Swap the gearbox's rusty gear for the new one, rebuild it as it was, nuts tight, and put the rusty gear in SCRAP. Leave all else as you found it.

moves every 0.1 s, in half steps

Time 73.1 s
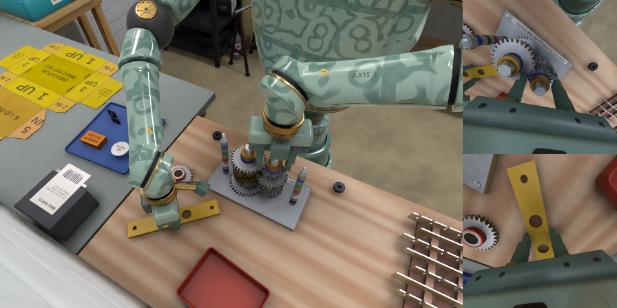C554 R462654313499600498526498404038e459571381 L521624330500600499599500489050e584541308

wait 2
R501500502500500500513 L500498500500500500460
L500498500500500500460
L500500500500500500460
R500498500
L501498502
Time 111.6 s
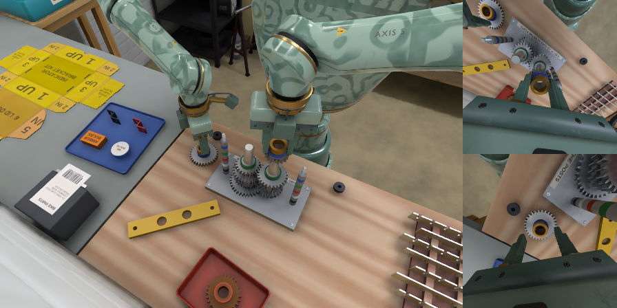C554 R477642360499600499531499405057e433557410 L521609330500600500599500488035e587531309

R502510499500492500500 L501514502
R502520499500486500500 L500522500
R501528498500480500500 L500526500
R499530498500482500500 L501536502
R500528500498488501500 L502542501
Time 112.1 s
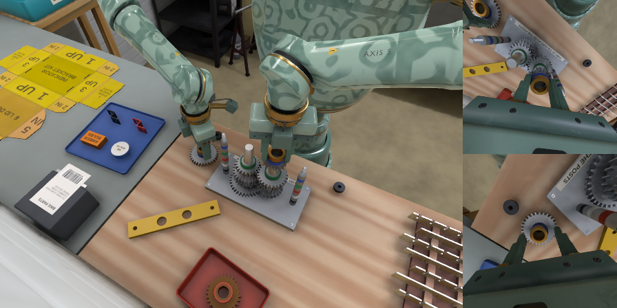C554 R477648360499600499543499410057e435559408 L521617330500600500599500488035e585536309

R501524502 L502540501
R500518500 L500532500
R500508500500500500500 L500524500
L500518500
L502510501
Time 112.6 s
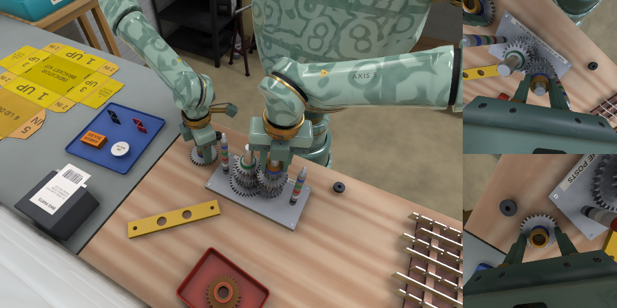C554 R477651360499600498545499411057e435562407 L521625330500600500599500488035e584541308

hold
hold
R500500500500500500460 L501502502500500500516
R500500500500500500460
R502498501500500500460
R502498501500500500490
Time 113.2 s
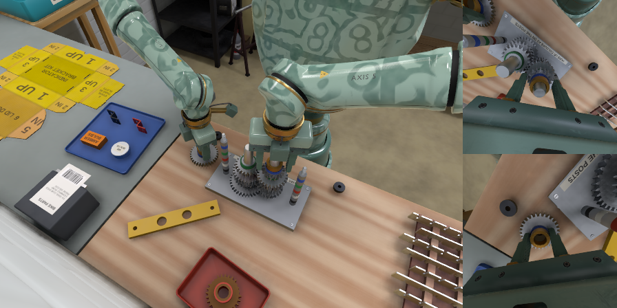C554 R477651360499600498545499411036e435562407 L521625330500600500599500489051e584542308

R500498500500500500490
R500496500500500500490 L502496499
R500494500 L502494499
R500482500 L500484500
R502464499500498500500 L501470502
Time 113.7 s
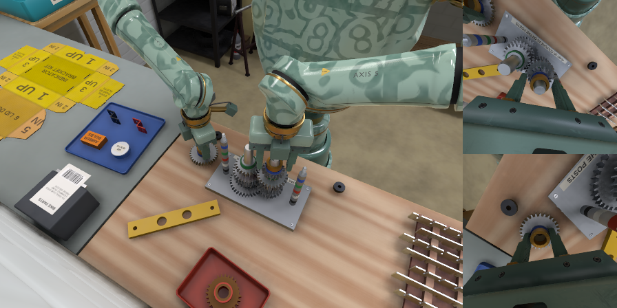C554 R477650360499600499545499411036e435561408 L521623330500600500599500488051e584541308

R502436501500496500500 L502448501
R502408501500494500500 L509432502
R502390499500494500500 L528440503500504500500
R502384501500492500500 L551460505500510500500
R502380501500492500500 L580480506500516500500e573490485
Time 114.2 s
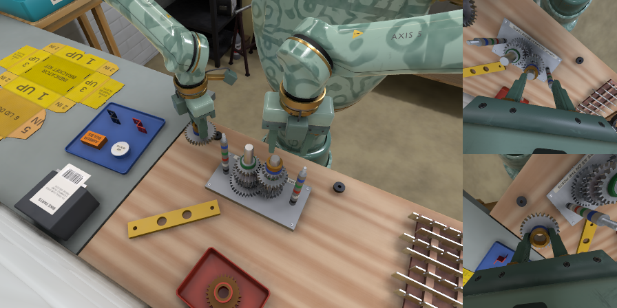C554 R477625360499600498550499413036e433548411 L528610331499600500599500484051e591531308

R504384499500492500500 L601492507500518500500e591498485
R514396490500492500500 L612500508501520498500e600504486
R528414480500492500500 L612502508501520498500e603510492
R551440458501492502500 L609502507499520498500e605508499
R572470444501492502500 L605512508499520498500
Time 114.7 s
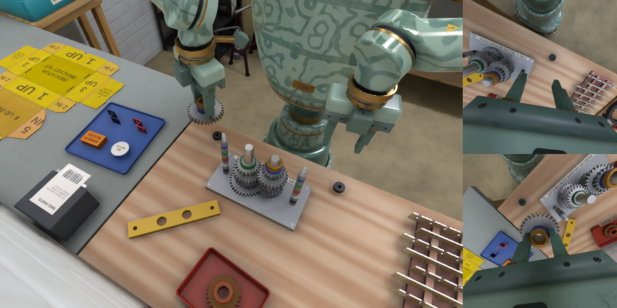C554 R485604355498600499556500417036e436534408 L556610333499600499594500467051e617532306

R583486431500492500500 L582534504499520498500
R585490428499492498500 L552558503500520500500
R580494436498494499500 L528586503501518498500
R570496444498494501500 L509600502499516498500
R546506461 L501606502500510500500
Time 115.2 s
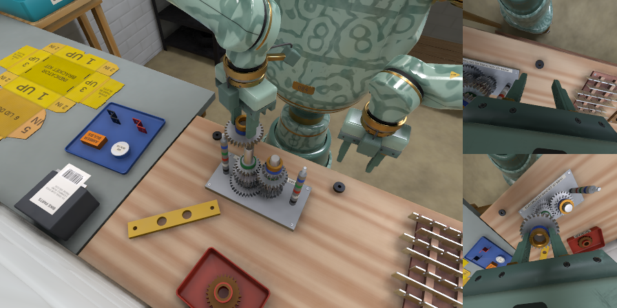C554 R506603338498600499561500421036e451534387 L566629333500600500588500452051e627546305

R524518479 L501602502
R507522494 L501582502
R501516502 L501560502
R501508502 L501540502
L500526500
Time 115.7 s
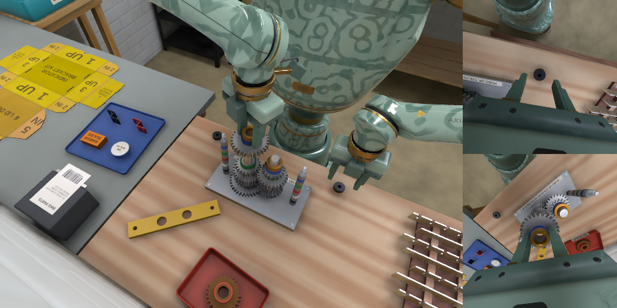C554 R507608336499600499561500421036e454537383 L566647333500600500587500451051e624559305

L500512500
L500504500
hold
hold
R498502501500496500500 L501506502
R498512499 L501514502
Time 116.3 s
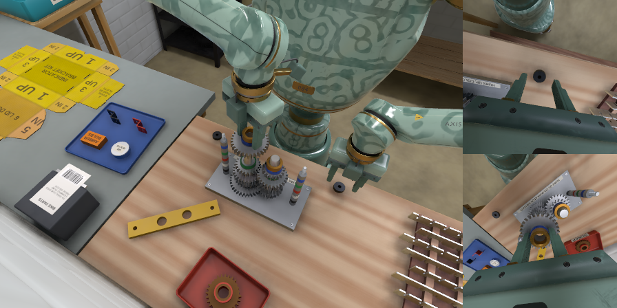C554 R507609336499600499562500422036e454537383 L566649333500600500587500451051e624561305

R498520499500496500500 L499524502
R500526500 L499526502
R500534500 L501522502
R501540502 L502516501
R501538502 L500508500
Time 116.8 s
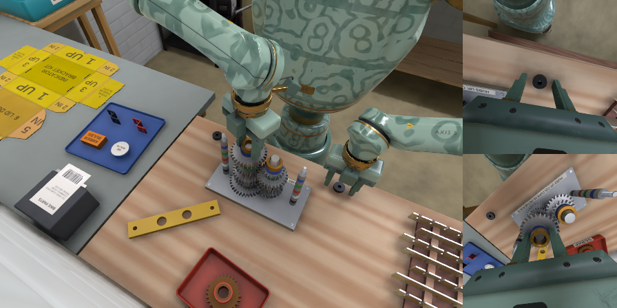C554 R507618336499600499563500423036e454542382 L565655333500600500587500451051e623565305

R501530502
R501522502
R500516500
R500508500
hold
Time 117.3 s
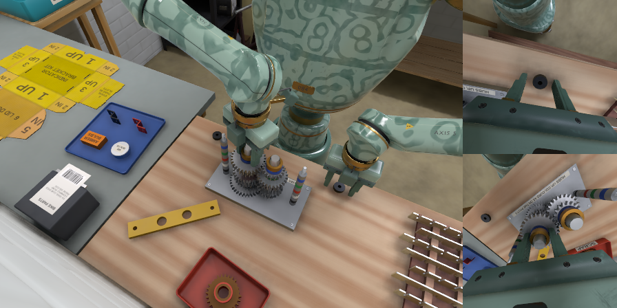C554 R507623336499600499563500423036e455546381 L565655333500600500587500451051e623565305

hold
R501500502500500500521
hold
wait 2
R500498500
R500496500
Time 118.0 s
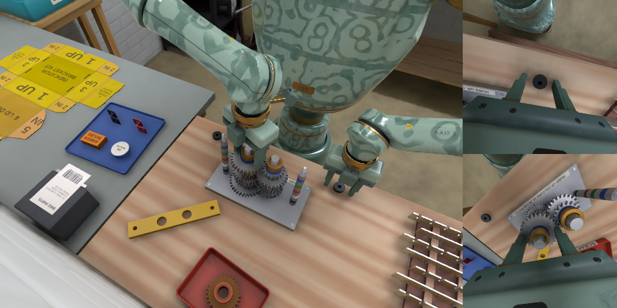C554 R507623336499600499563500423057e455546381 L565655333500600500587500451051e623565305

R501490502
R501478502
R498458501
R498436501
R486432493500504500500
